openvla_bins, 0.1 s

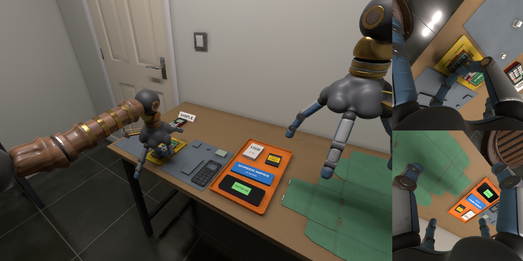R 349 40 494, 5 85 53, -78 -30 55, 195, tips 0 -110 179, 109 0 179, 0 109 179, -109 0 179. L -150 97 855, 4 68 73, -83 -39 41, 7, tips 0 13 163, 142 0 161, 0 -13 163, -142 0 161. Base. Camera 1358, -5 -85 -53

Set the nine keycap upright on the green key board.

128 128 128 128 128 128 255 128 128 128 128 128 128 128 128 128 128 128 128 128 128 128 128 128 128 10 128 129 129 128 128 128 128 126 129 128 128 128 128 128 128
